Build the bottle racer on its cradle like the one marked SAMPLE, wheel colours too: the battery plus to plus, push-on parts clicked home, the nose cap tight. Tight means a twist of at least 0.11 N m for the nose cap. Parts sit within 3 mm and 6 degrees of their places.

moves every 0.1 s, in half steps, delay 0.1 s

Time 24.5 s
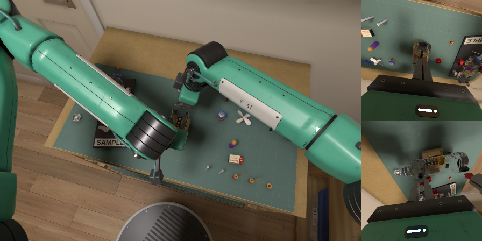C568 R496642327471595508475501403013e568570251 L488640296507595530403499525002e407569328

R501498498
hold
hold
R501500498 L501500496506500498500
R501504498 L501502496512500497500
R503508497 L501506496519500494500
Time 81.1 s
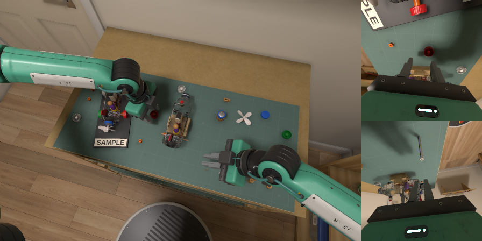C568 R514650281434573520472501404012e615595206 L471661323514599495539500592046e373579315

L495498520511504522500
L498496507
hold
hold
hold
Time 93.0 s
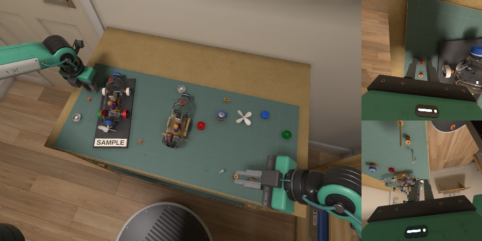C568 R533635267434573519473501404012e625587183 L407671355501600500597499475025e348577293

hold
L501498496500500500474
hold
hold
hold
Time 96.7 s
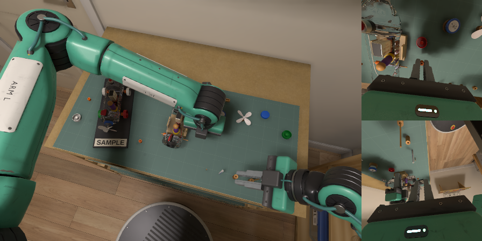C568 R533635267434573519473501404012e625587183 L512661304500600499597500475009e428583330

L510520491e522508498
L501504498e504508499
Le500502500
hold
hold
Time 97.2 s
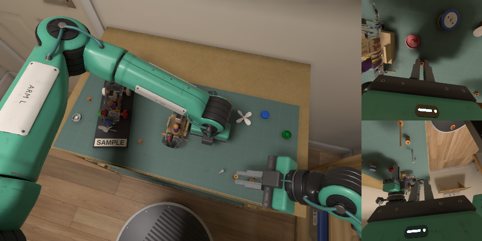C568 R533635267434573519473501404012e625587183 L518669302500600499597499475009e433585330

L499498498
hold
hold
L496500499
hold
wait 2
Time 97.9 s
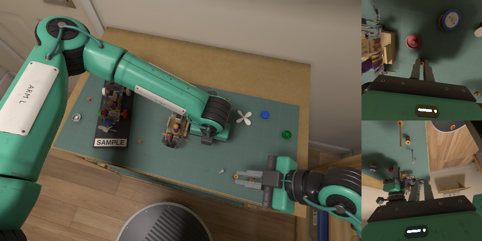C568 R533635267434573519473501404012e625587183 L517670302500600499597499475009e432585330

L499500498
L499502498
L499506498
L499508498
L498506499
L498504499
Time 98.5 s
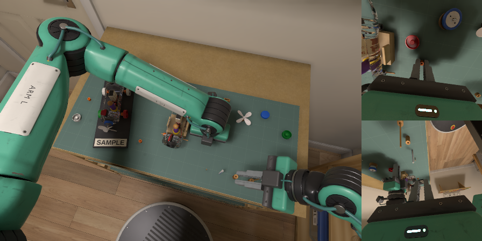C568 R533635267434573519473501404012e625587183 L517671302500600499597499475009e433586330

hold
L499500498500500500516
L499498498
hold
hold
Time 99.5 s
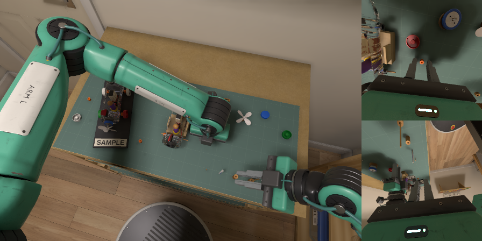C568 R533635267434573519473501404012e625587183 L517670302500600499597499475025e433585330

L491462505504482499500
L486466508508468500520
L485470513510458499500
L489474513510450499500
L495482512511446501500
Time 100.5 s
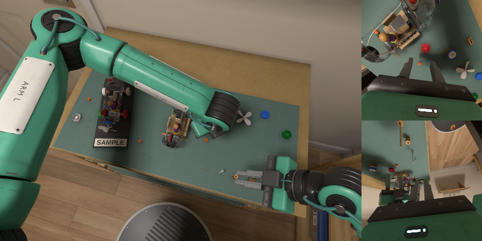C568 R533635267434573519473501404012e625587183 L516659307492599515586500550045e434581330

L518496505510446507500
L520498505509446510500
L522496504507446510500
L522496504507450508500
L513496501506470505500
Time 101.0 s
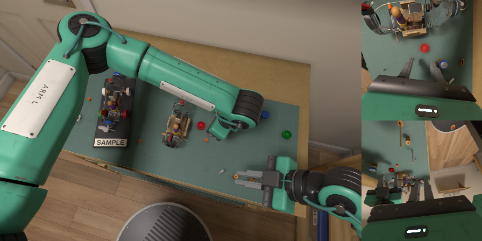C568 R533635267434573519473501404012e625587183 L521658309477596514555501583045e447581328

L504498499502490501500
hold
hold
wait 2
L498498499
R496498501
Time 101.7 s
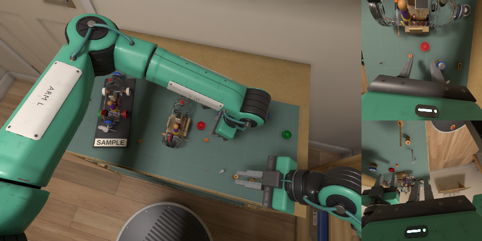C568 R533635267434573519473501404012e625587183 L523658309473595513543500590045e450582327

hold
hold
hold
L511498501501478504500
R499500498499498498514 L525496501503454510500
R514502498500490492500 L534496501503446512500
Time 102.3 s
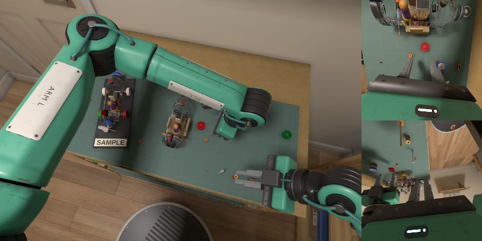C568 R533635267434573519473501404012e625587183 L523658310471595512537500593045e452582327

R532506501497480484500e497482520 L536498502503446512500
R543510506497468474500e492472538 L535498500501446510500
R546512509498458463500 L535496500499446511500
R539514514499452459500 L536496502499448511500
R528516519502452458500 L538500502497448511500
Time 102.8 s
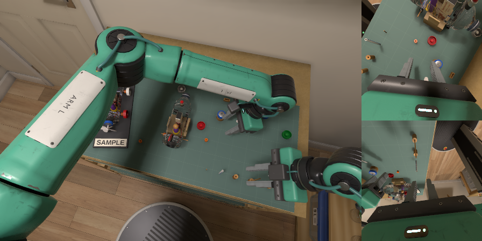C568 R542637269446584504496502400026e624581190 L534657310458591494486500599045e466586322

R515514523507452458500 L541500499497446511500
R503514524511452457500 L543500498496446509500
R493516527516452460500 L541500497494448508500
R486520529518452461500e461470566 L538502495492448509500
R477522529520452463500 L537500491492446509500
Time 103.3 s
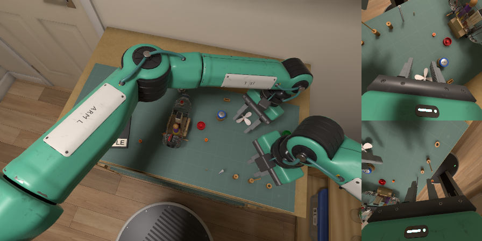C568 R546641274480598494537501407026e615573209 L545658310458586471444500583045e477591315

R472524531524452466500 L532500487492446507500
R466524535528452469500 L531500485491448505500
R461524536532452472500 L533500486491448505500
R454524536533452476500 L540500488491446505500
R452524537535452477500 L547502491488446503500
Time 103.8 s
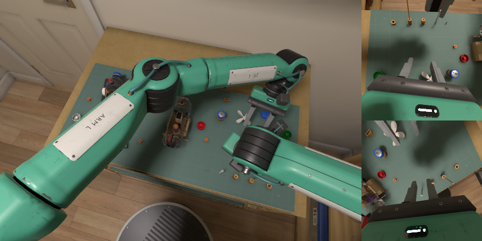C568 R538649285513597518578501437026e604569225 L556658308475579443408500540045e481597311

R449524540538450481500 L553502495488446501500
R447524538539450484500 L558502500489446499500
R445524539538452489500 L564502504489446499500
R446522536538454493500 L569500507489446497500
R456518529532462497500 L568502505489448497500
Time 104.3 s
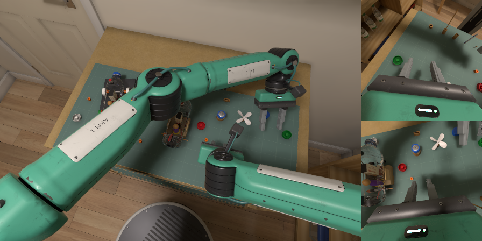C568 R526655295514584553597500475026e596573233 L569659307504572431400500495045e483602308

R470512519523474500500 L562502505491450496500
R484506509512488499500 L546500501493460496500
R494500502 L527500500494472495500
L512498499497484497500
R499498498501500502500
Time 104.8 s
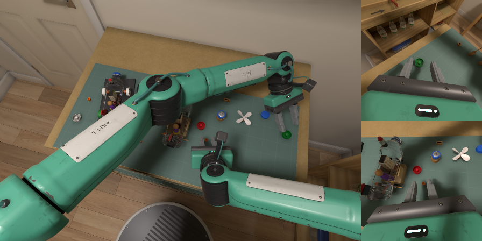C568 R517659301501570571600499500026e595580234 L586660309537564433413499451045e482606307

hold
hold
L497498497
hold
L495498497
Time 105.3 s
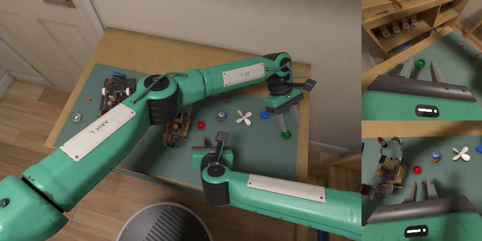C568 R517659301500570571600500500026e595580234 L587660309539564434414500449045e481606308

hold
L497498497
hold
hold
R501506502 L498506494
R500516506 L501516489
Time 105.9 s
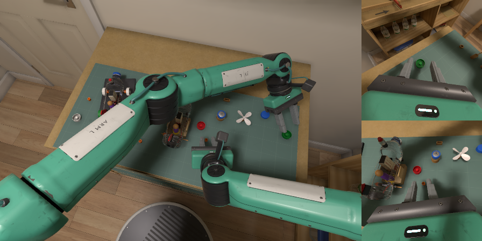C568 R517659301500570571600500500026e595580234 L587660309539564434414500449045e481607308

R499530511 L504528486
R502538514499500498500e488522508 L508534483
R501534512e488518508 L506532484
R499526511e491518505 L502524487
R500518506e496514501 L501516489
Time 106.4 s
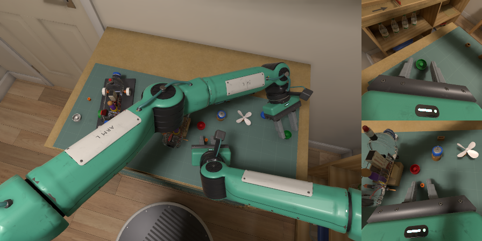C568 R518668304501570571600499500026e593584235 L588668306539564433414500449045e484609304

R499508502 L498506494
hold
L497498497
R499498498500500500474 L497498497500500500460
L497498497500500500460
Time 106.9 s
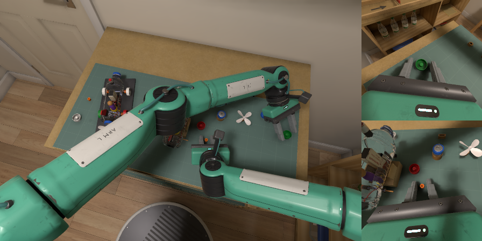C568 R518670305501570571600499500026e592586235 L589670305539564434414500449045e486610302

L497496497500500500469
hold
hold
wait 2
L497490497
L493480498502502499500
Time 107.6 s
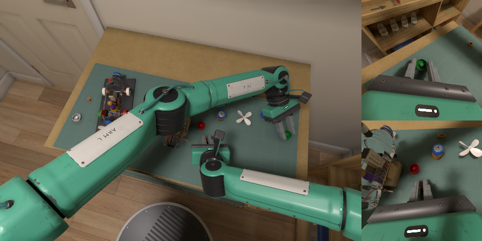C568 R518670305501571571600499500009e592586235 L589670305539564433414500449029e486610302

L473472501505508503500
L445470505509514504500
L415470508514524506500
L393472512519534509500
L385472512524540510500
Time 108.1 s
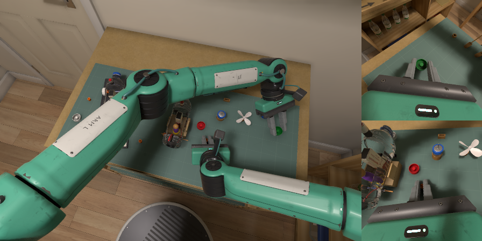C568 R518670305501571571600499500009e592586235 L575663307527571435408501462029e475607312

L384472511525544507500
L388472507529546506500
L390472507530546504500
L392472506532548501500e436450531
L396472507533550499500e437448527
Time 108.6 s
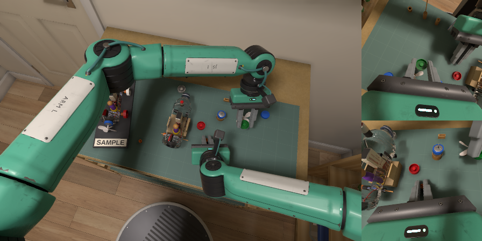C568 R518670305501571571600499500009e592586235 L545656310500587451400501502029e455595324

L402470506532552495500e431450522
L405470502531552493500
L411472501530550489500
L418472499529550485500
R499490498 L422472497529550483500
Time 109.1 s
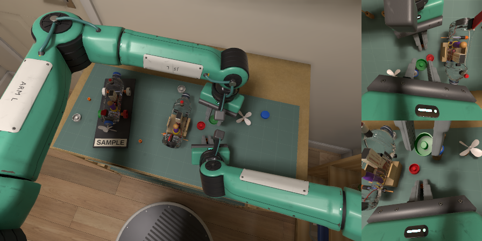C568 R518670305501571571600499500009e592586235 L519649311492598483412501548029e434582330

R503480495498502501500 L426472496526550482500
R520472490492512500500 L430472495523550479500
R539468484482522501500 L436472494522550477500
R550474479470534504500 L438472493519550474500
R554484478462544507500 L440474492515550473500
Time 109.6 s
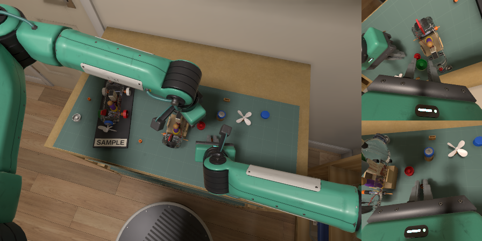C568 R523664303508577563599500488009e594580235 L500642311511599507444500583029e407577328

R544494479462548511500 L444480493513548471500
R530498481460548514500 L446488493510548470500
R518498484461548517500 L448508492508550469500
R507498488464548521500 L447530490505550467500
R499500490466550526500 L451548489501546468500
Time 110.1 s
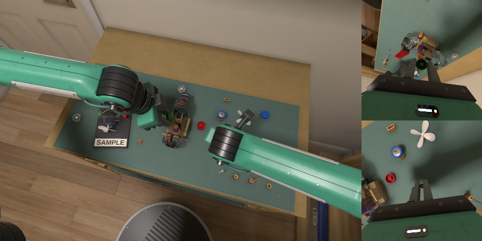C568 R532663299516596525584500446009e594576235 L484641310542591504488501599029e372578314

R491500492468550528500 L455562490500544471500
R486500494472548531500 L465578494499538475500
R478500496475548534500 L472586496499530482500
R472500498479548535500 L480572495499520488500
R464500498481546537500 L487548498500512492500
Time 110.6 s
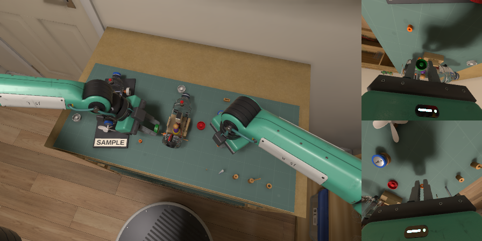C568 R529663298494600497554501416009e594584234 L474658308559579487521500598029e356581301

R460498499486548539500 L493524496501508496500
R456498500489548541500
R454500501493548542500
R452504501495548541500
R451506504500548542500
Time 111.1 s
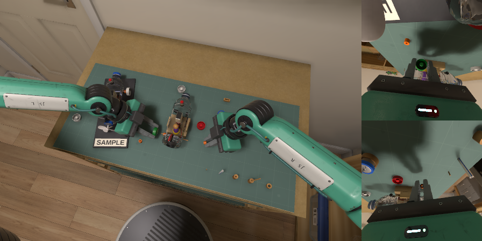C568 R517663298456590496511501401009e597598228 L472665308562577483527500596029e356582301

R451508504503546541500
R461508501505536532500
R473506500506524521500
R485502500503514512500
hold
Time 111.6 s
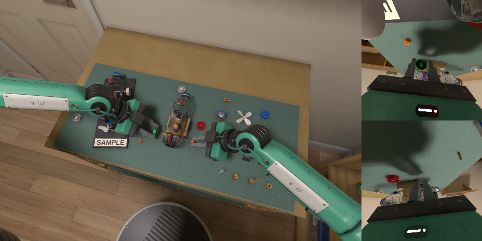C568 R506666300432571519474500404009e600613217 L472665308562577483527500596029e356582301

hold
hold
hold
R501498496 L503498497
R503498495 L505498496
hold
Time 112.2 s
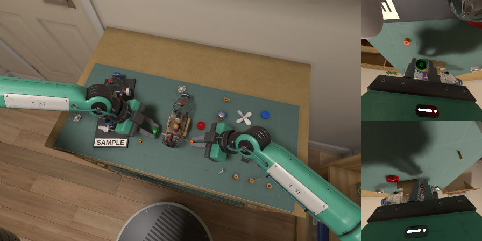C568 R506666300431570520472500404009e601614217 L473665308562577483527500596029e356582301

hold
hold
R496498499 L505498496
R494500500 L509498495e512498511
R492500500 L513498494500498500500
R492498500 L512498492
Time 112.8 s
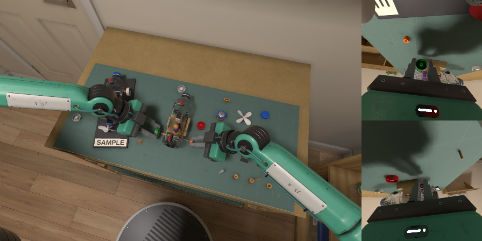C568 R505666300431570520473500404009e600614217 L474665308562577483526500596029e357582302

R491498498 L510498493
R493498498 L508496493
R494498500 L509496495
R494498500 L509498495
L505498496
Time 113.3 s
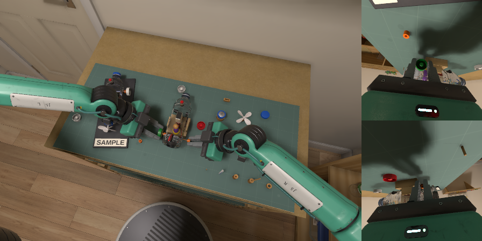C568 R503666301432570520473500404009e599614218 L477665307562577484526500597029e359583304

R498498499 L503498495
hold
hold
hold
hold
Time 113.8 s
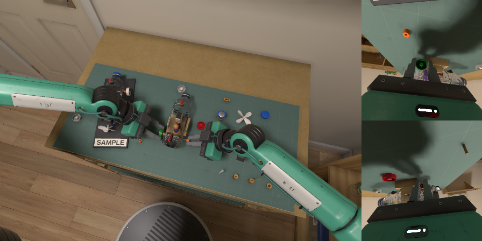C568 R503666301432570520473500404009e599614219 L477665307562577484526500597029e360583304

hold
hold
R499498496
R497498497
R496498499e496496507
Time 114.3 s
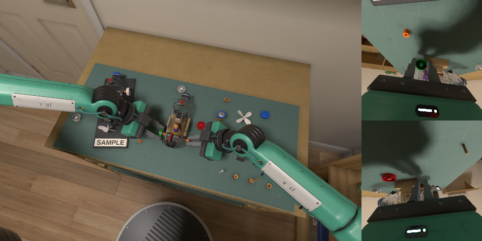C568 R502666301432570520472500404009e599614219 L477665307562577484526500597029e360583304

R492498500e495496510
R490498501e494500508
R489498499e492502509
R493498498 L501496498
R495498497
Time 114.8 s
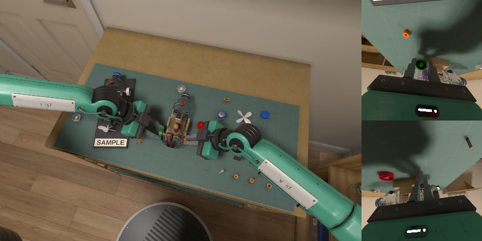C568 R500666301432570520472500404009e598613221 L477665307562577484526500597029e360583304

R498498499
hold
hold
hold
hold
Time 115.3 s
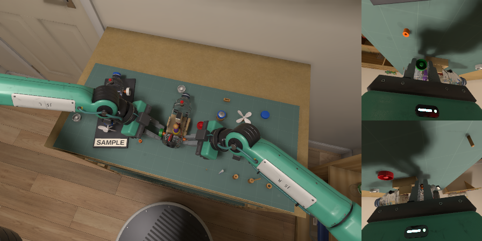C568 R499666302432570520472500404009e597613221 L478665307562577484526500597029e360583304

R499498496500498500510
R499498496500498500508
R499498498
hold
R503498497
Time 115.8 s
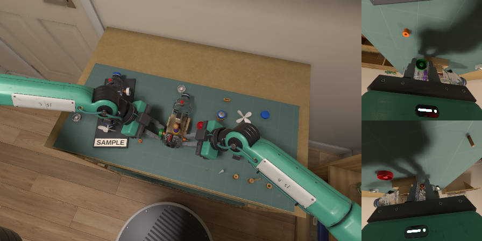C568 R499666302431570519473500404017e597613221 L478665307562577484526500597029e360583304

R509496495
R519494493502502499500
R527492492
R534488501500510500500
R535478515500522500500
